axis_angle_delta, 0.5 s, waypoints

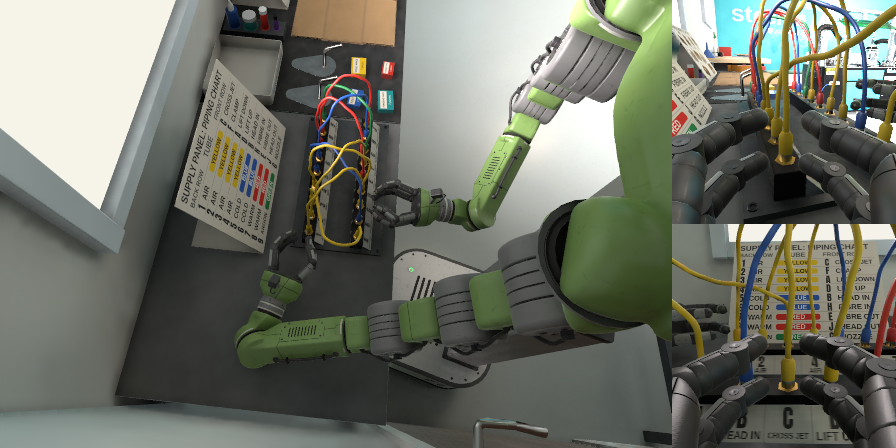R 334 -40 879, 96 28 8, 28 -96 2, 22, tips 19 -19 147, 18 19 146, -18 20 147, -18 -19 147. L 472 124 879, 0 -100 5, -100 0 0, 23, tips 18 19 146, 18 -19 147, -18 -19 147, -18 20 146. Base. Camera 300 414 1776, 11 -37 -92, -93 -36 3

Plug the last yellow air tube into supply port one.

right position: -2.3 0.3 3.4; rotation: 0.40 -0.80 0.46 9.2; gripper: 2.2; thumb: 0.0 -0.1 -0.1; index: 0.0 0.0 0.0; middle: 0.0 0.0 0.0; ring: 0.0 0.0 0.0
left position: 0.8 5.5 3.7; rotation: -0.18 0.15 0.97 20.1; gripper: 2.3; index: 0.0 0.0 0.0; middle: 0.0 0.0 0.0; ring: 0.0 0.0 0.0
base: 0.0 0.0 0.0
